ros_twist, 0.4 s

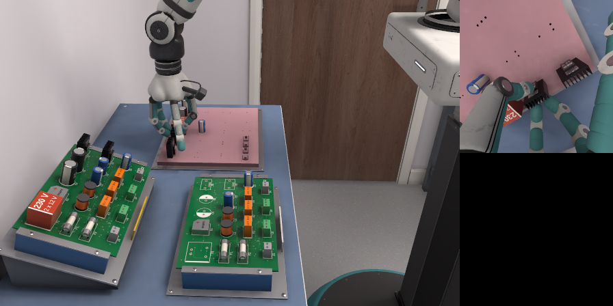R 645 -75 38, 0 0 -100, 100 0 0, 22, tips 0 -19 147, 112 -36 129, 11 15 146, -11 15 147, -113 -36 129. Base. Camera 455 846 516, 5 -86 -51, -100 -5 -1

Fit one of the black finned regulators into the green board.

twist: {linear: {x: 0.000, y: 0.000, z: 0.000}, angular: {x: 0.00, y: 0.00, z: 0.00}}
gripper: {position: 0.000}
thumb: {thumb_x: 0.000, thumb_y: 0.010, thumb_z: 0.001}
index: {index_x: 0.000, index_y: 0.000, index_z: 0.000}
middle: {middle_x: -0.010, middle_y: -0.013, middle_z: 0.001}
ring: {ring_x: 0.010, ring_y: -0.017, ring_z: 0.001}
little: {little_x: 0.000, little_y: 0.000, little_z: 0.000}
cmd_vel: {linear: {x: 0.000, y: 0.000}, angular: {z: 0.000}}
